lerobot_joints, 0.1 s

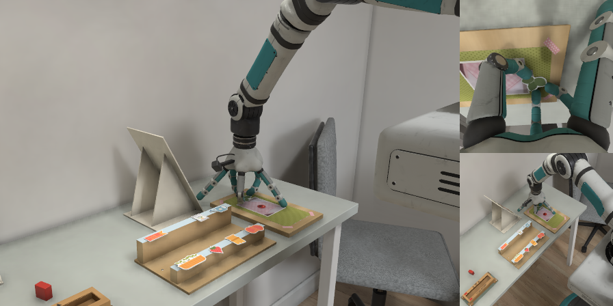R joints 16 70 70 -3 38 42, 680 -184 14, 3 -4 -100, 55 -83 5, 33, tips 0 -25 132, 110 -36 132, 13 19 133, -15 19 132, -109 -35 133. Torso joints 777. Base. Camera -10 630 451, 65 -71 -28, -74 -68 2
{"j1.pos": 15.9, "j2.pos": 69.6, "j3.pos": 70.2, "j4.pos": -2.6, "j5.pos": 38.0, "j6.pos": 42.5, "grip.pos": 21, "thumb_x.pos": 0.0, "thumb_y.pos": -25.4, "thumb_z.pos": 132.1, "index_x.pos": 110.3, "index_y.pos": -35.9, "index_z.pos": 131.6, "middle_x.pos": 13.4, "middle_y.pos": 19.2, "middle_z.pos": 132.6, "ring_x.pos": -14.6, "ring_y.pos": 19.4, "ring_z.pos": 132.3, "little_x.pos": -109.1, "little_y.pos": -35.3, "little_z.pos": 132.5, "t1.pos": 776.6, "forward.pos": 0.0, "left.pos": 0.0, "turn_left.pos": 0.0}

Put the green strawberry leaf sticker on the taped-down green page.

{"j1.pos": 15.2, "j2.pos": 68.2, "j3.pos": 73.2, "j4.pos": -6.4, "j5.pos": 34.0, "j6.pos": 46.4, "grip.pos": 23, "thumb_x.pos": 0.0, "thumb_y.pos": -26.4, "thumb_z.pos": 132.3, "index_x.pos": 110.5, "index_y.pos": -36.0, "index_z.pos": 131.5, "middle_x.pos": 14.4, "middle_y.pos": 20.1, "middle_z.pos": 132.7, "ring_x.pos": -15.0, "ring_y.pos": 20.0, "ring_z.pos": 132.2, "little_x.pos": -111.6, "little_y.pos": -36.3, "little_z.pos": 130.0, "t1.pos": 776.6, "forward.pos": 0.0, "left.pos": -0.1, "turn_left.pos": 0.0}
